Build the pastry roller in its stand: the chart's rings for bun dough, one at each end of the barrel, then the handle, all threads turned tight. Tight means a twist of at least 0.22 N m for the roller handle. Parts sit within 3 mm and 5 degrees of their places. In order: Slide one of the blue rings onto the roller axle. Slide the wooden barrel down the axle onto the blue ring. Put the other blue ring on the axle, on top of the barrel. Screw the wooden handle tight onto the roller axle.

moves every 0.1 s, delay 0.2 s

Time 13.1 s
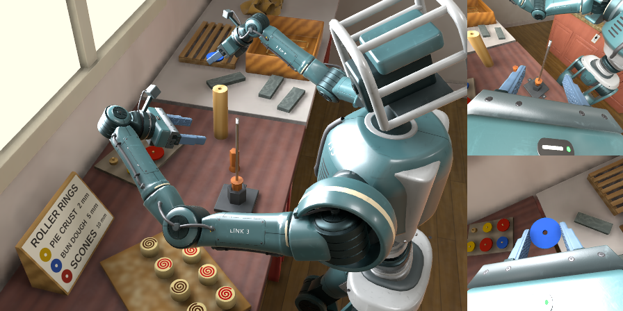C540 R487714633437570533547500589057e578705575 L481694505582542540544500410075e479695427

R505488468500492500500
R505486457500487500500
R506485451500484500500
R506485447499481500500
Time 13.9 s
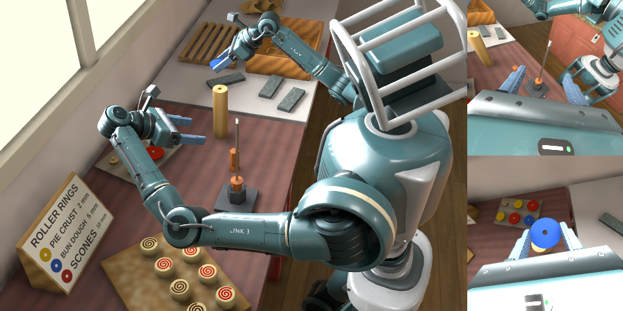C540 R491703599429570508511500599057e588709576 L481694505582542540544500410075e479696427

R508484446499480500500
R508484447499480500500
R508484446500480500500e491501498
R508484447500481500500e487501497
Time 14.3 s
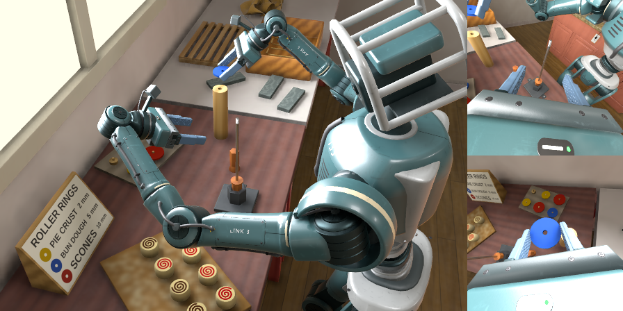C540 R495696577430570488483500599057e589708576 L481694505582542540544500410075e479695427

R508484447499481500500
R509484448499480500500
R509484448500480500500
R509485447500480500500
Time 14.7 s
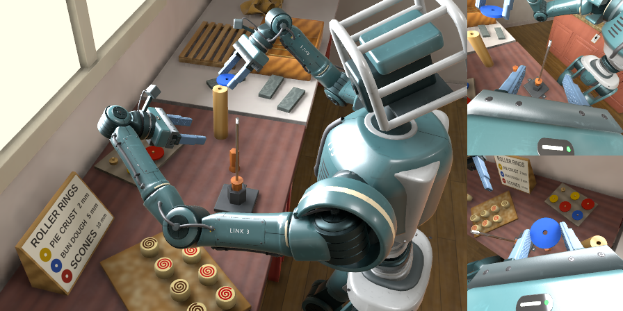C540 R498690554435570469457500590057e583708575 L481694505582542540544500410075e479695427

R510489445500481500500e484491499
R511493445499482500500e486493498
R510499447499484500500
R509505451499487500500
